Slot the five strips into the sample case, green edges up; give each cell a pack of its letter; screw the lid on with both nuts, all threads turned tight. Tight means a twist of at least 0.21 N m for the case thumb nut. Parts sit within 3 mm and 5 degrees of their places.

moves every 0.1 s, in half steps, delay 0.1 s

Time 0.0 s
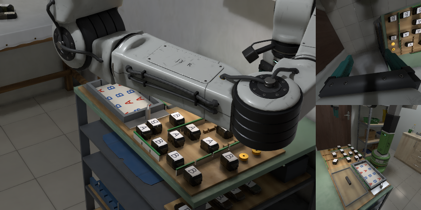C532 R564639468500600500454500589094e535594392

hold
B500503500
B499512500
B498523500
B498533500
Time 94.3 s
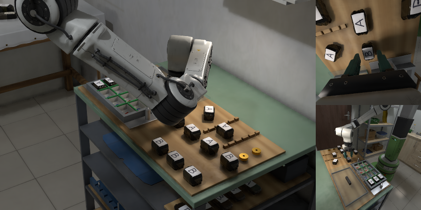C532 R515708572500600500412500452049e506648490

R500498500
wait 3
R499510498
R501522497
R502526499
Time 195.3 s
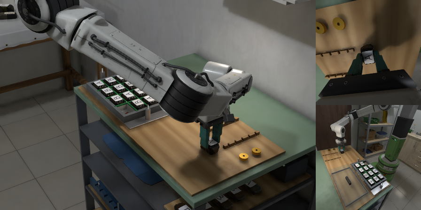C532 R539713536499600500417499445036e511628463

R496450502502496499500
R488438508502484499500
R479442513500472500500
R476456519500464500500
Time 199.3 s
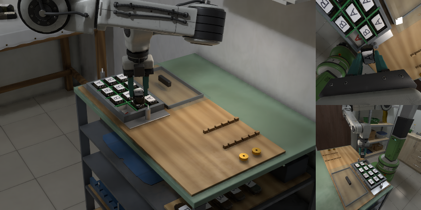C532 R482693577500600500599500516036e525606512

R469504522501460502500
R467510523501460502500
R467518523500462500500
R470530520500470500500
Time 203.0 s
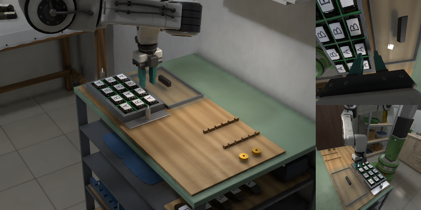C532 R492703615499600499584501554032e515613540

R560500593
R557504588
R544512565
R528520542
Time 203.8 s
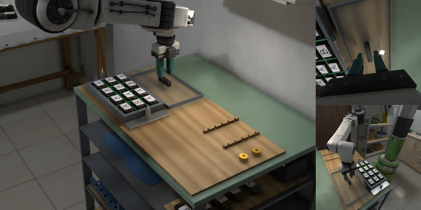C532 R507706637499600500584501554032e498618561

hold
R500510500
R500522500
R498530501
R498530501
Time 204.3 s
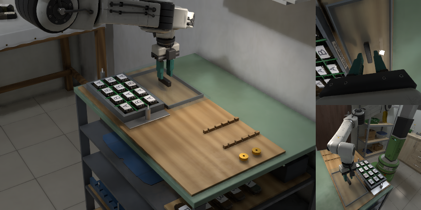C532 R507708637500600500584500554032e497619561

R497526499
R502520499
R502512499
hold
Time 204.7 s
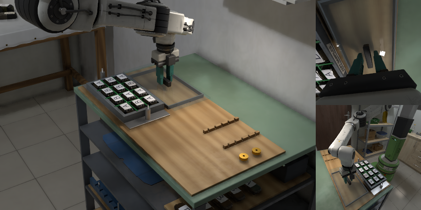C532 R507714637500600500584500554032e494622563

hold
R500498500502500499476
hold
R499500498500500500500
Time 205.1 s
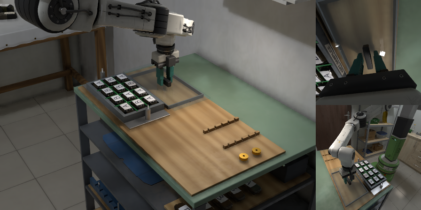C532 R507715637500600500584500554032e494623562

hold
hold
hold
hold
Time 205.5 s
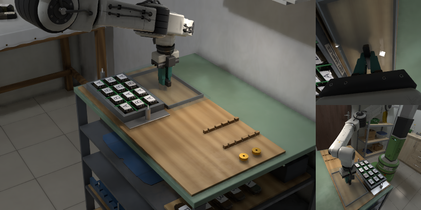C532 R507715637500600500584500554016e494623562

R500498500
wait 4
R498496501
hold
hold
hold
R500478500
R500454500
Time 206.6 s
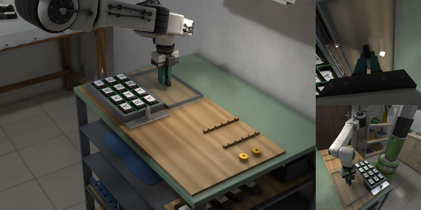C532 R507714637500600500584500554016e494623562

R496426497
R486410489
R460418473
R435438456
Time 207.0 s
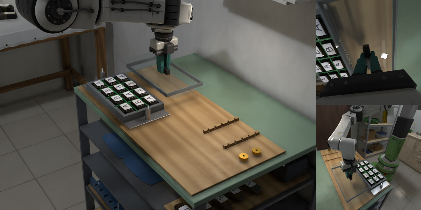C532 R505699636500600501584499554016e501615558

R419464447
R415480442497500504500
R410492440e518502473
R410498440e512504480
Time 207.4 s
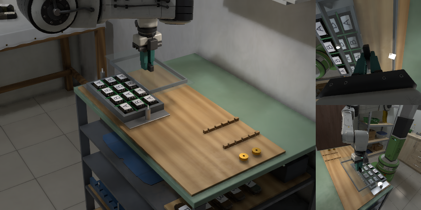C532 R488693625499600500585501553016e510608550

R410506442
R418516447
R444528465498498501500
R473536482
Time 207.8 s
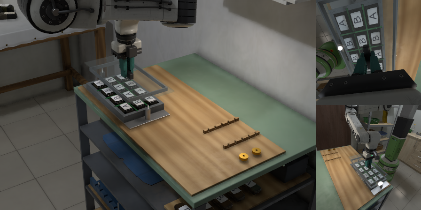C532 R471695614499600500584501553016e512609547

R493526495
hold
hold
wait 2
R500498500
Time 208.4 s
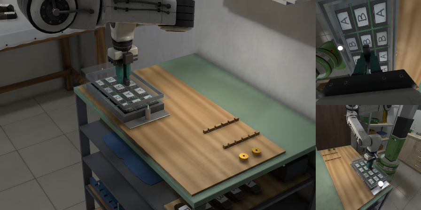C532 R469700612499600499584502554016e510612547

R500502500502500499500
R500504500
R500506500501500497500
R500508500
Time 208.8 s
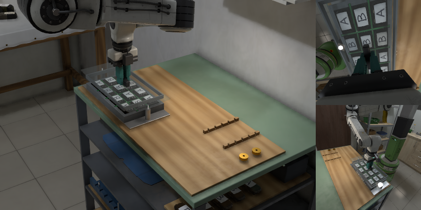C532 R469701612499600500584501554016e510613547

R499508498
R499508498
R500508500
R500508500
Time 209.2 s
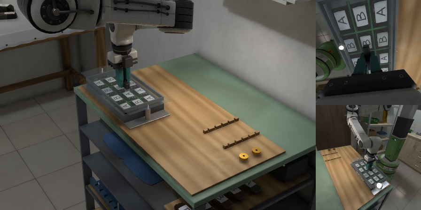C532 R469704612500600500584500554016e510614548

R500508500
R500506500
R500502500
hold
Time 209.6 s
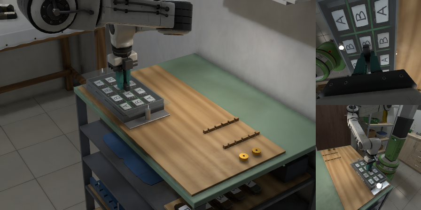C532 R469706613500600500584500554016e509615548

hold
hold
hold
R499498498
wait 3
R502500499500500500510
hold
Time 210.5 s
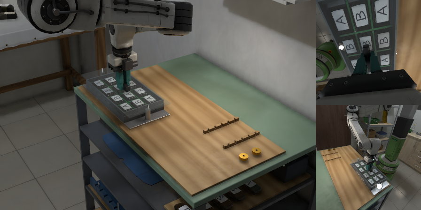C532 R469706612500600500584500554016e509615548

hold
hold
hold
hold
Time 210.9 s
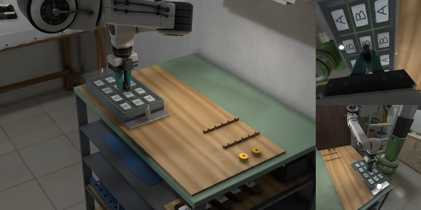C532 R469706612500600500584500554025e509615547

hold
hold
R500474500
R504450496
R529448472500494500500
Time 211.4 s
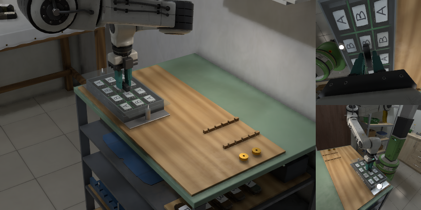C532 R469703612500600500584500554026e510614547

R556464447500486500512
R577480430500476500500
R582494423498470501500
R584500422498466501500
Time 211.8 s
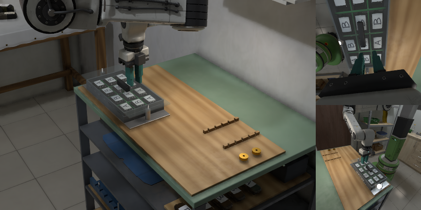C532 R481696601500600500577500564026e518607536

R584500422500466500500
R584498422500466500500
R584500422500466500500
R584500422500466500500
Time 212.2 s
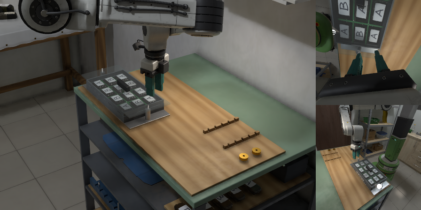C532 R499696584500600500559500581038e525603517

R584500422500466500500
R584498422498466501500
R586498421497466499500e501488417
R584500422499466498500
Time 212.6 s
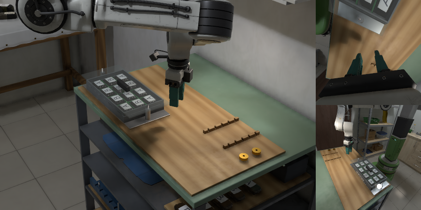C532 R517696568500600500537500593038e527599498

R584500422500466500500
R585500424500466500500
R584500422500466500500
R584502422500466500500
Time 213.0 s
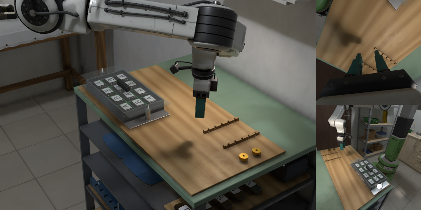C532 R534696551500600500513500599038e526597482

R584504422500466500500
R585512424500466500500
R581522426500466500500
R575540431499468498500
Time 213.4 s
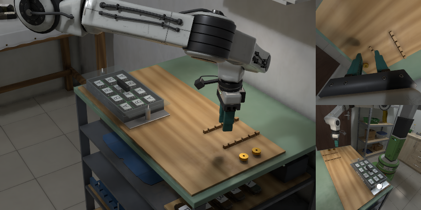C532 R552698535499600500488500599038e523598470

R564554441499470498500
R541558461500480500500
R518550482500490500500
R504530496
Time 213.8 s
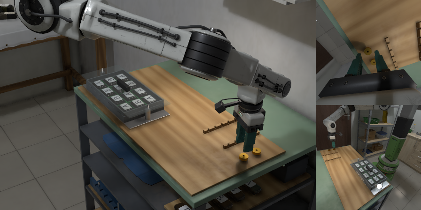C532 R563709524499600500471500596038e521606468

hold
R500500500
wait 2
R500510500
R500524500500498500500
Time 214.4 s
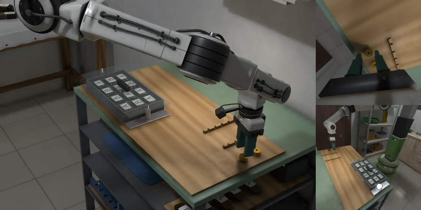C532 R564712524500600500470500596038e521609469

R498534501
R499536503
R499524503
R500508500
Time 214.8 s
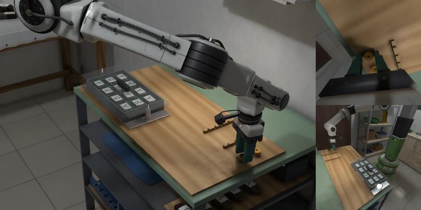C532 R563718524499600500470500595038e520613471

hold
R500500500500500500484
hold
R500498500
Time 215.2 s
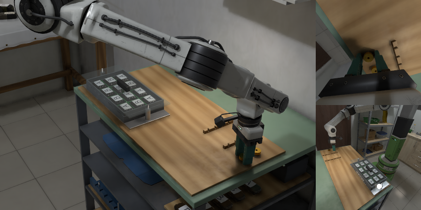C532 R564719524499600500469500595038e520614471

hold
hold
hold
hold
R500500500500500500493
R500500500500500500504
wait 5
R500482500
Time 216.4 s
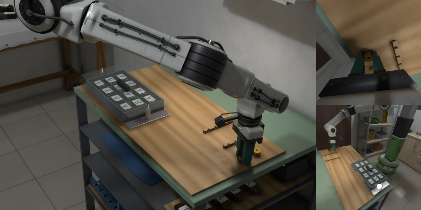C532 R564719524499600500469500595026e520614471

R498460501
R492434506500492500500
R480418514500482500500
R465418524500472500500
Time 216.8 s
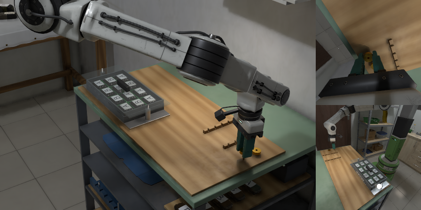C532 R563712524500600500468500595026e521609469

R454430532500466500500
R443446542500462500500
R435458548500462500500
R429470551501462502500
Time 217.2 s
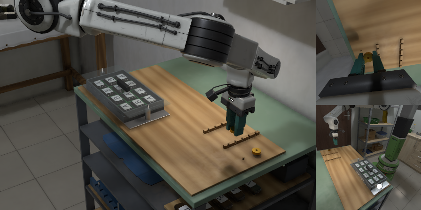C532 R554697531501600500447500585026e522597467

R428480552499462503500
R426486553498462501500
R425492556500462500500
R427496555500462500500
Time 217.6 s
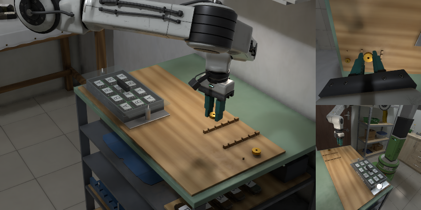C532 R539692542500600500425500566026e524592472

R427498555500462500500
R426498553500462500500
R426498553501464502500
R426498553501464502500
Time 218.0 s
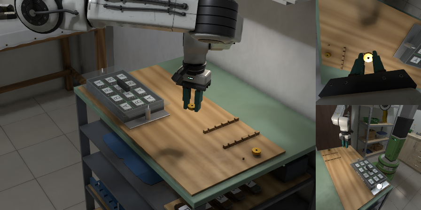C532 R524692554501600500410501543026e526591482

R427498555500462500500e506510560
R427498555500462500500
R424500554500462500500
R422500555500462500500
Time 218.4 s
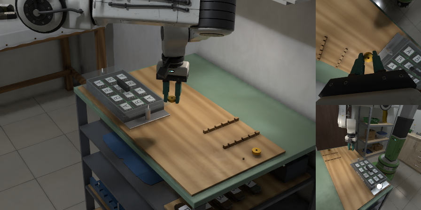C532 R508691565500600500402500517026e528593495

R426502553500466500500
R441510543500478500500
R459518530500488500500
R479514515
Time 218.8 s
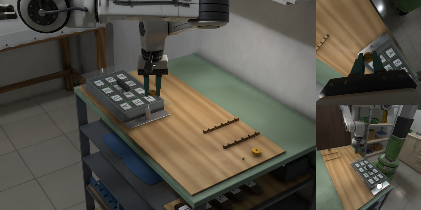C532 R494693576500600500400500494026e527595511

hold
R500500500
hold
hold
R500510500
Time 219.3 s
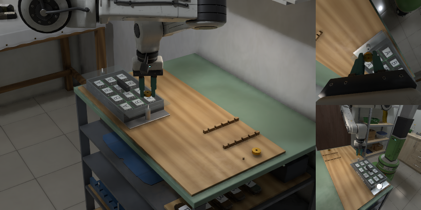C532 R491695578500600500400500492026e526597514

R500522500
R500532500
R499534498
R500528500
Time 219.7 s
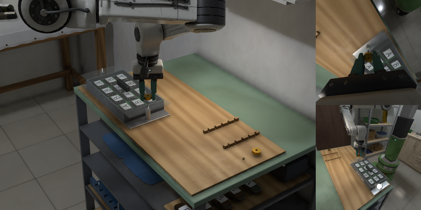C532 R491699578500600500400500492026e526600515

R500518500
R500514500
R500512500
R500510500
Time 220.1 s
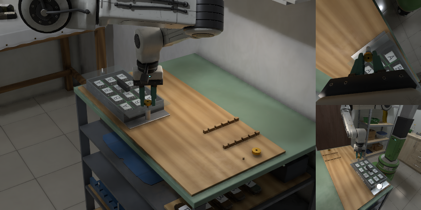C532 R491704578500600500400500492026e525603516

hold
hold
R500502500500544500500
R500502500500588500500e499528480
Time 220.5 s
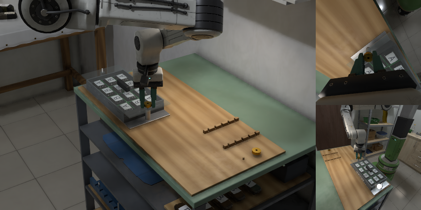C532 R491705578500600500400500492026e525604516

R499502498500608500500
R499502498500608500500
R499502498500610500500
R500502500500610500500e495534478
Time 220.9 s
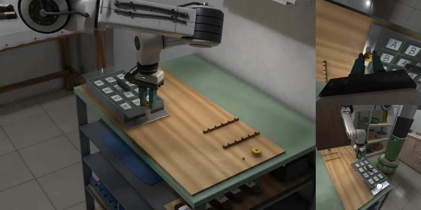C532 R491705578500600500418500558025e525609513

R498502501500610500500
R498502501500610500500
R498502501500610500500e490542476
R500502500500610500500
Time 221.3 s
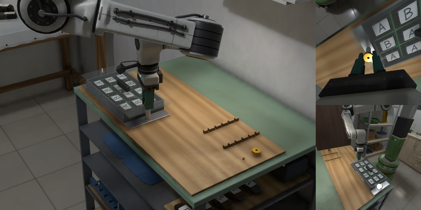C532 R491705578500600500484500599025e523615509

R500502500500610500500
R498502501500610500500
R498502501500610500500e483546479
R498502501500610500500
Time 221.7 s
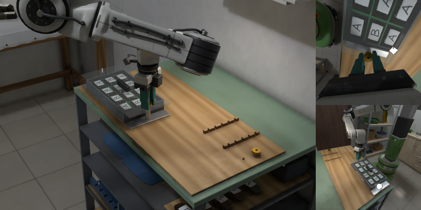C532 R491705578500600500559500581025e521623504

R498502501500610500500
R498502501500608500500e475548481
R498502501500608500500
R498502501500610500500
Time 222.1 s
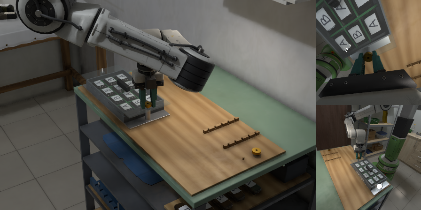C532 R491705578500600500599500516025e517633501

R498502501500610500500e468552485
R500502500502610499500
R500502500500610500500
R500502500500610500500e458554492
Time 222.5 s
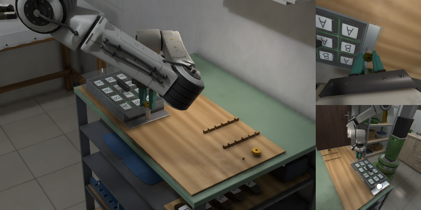C532 R491705578500600500581500441025e510643497

R500502500500610500500
R500502500500610500500e474530497
R500502500500610500500e493506499
R500502500500610500500e500498500
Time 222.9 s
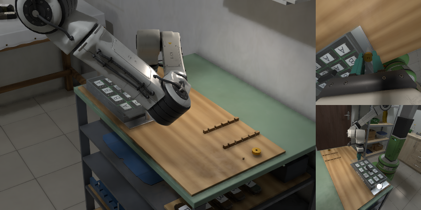C532 R491705578500600500515500401025e503652496

R500502500500610500500e496504500
R500502500500604500500e496504500
R500502500500582500500
R500502500500556500500
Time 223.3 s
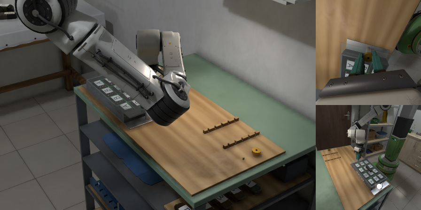C532 R491705578500600500441500419025e503652496

R500502500500530500500
R500502500500510500510
R500502500500502500508
hold
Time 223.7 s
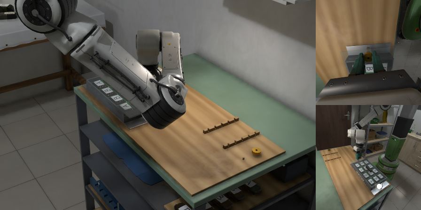C532 R491705578500600500422500438025e500655496

hold
hold
hold
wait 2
R500498500500454500500
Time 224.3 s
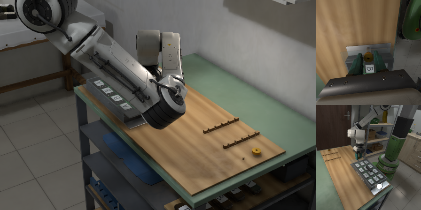C532 R491706578500600500421500438033e500655496

R500498500500408500500
R500500500500388500500
R499500498500386500500
R499498498500386500500
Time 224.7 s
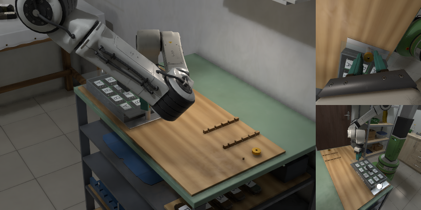C532 R491705578500600500463500407033e507648497

R500498500500386500500
R500500500500386500500
R500500500501388502500e527456513
R500498500501388502500
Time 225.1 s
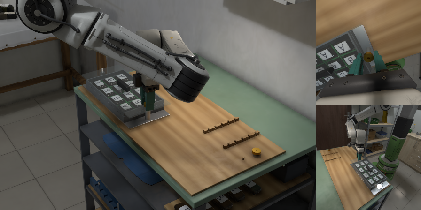C532 R491706578501600500544500410033e515636500

R500498500500386500500
R500498500500386500500
R500498500500388500500e516460519
R500498500500388500500
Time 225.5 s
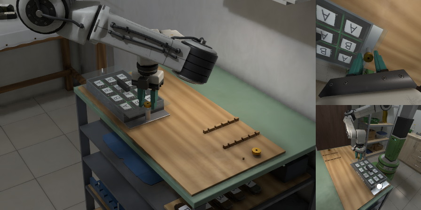C532 R491705578500600500596500471033e520626503

R499500498500386500500
R500500500500386500500
R500498500500386500500
R500498500498386501500e507468519
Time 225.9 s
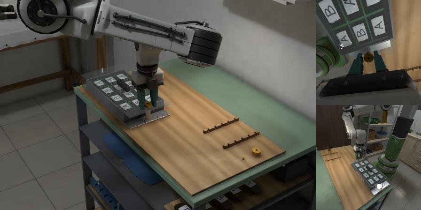C532 R491705578501600500586499551033e523617508

R500500500498388501500
R500500500500388500500
R500498500500386500500
R499498498500386500500
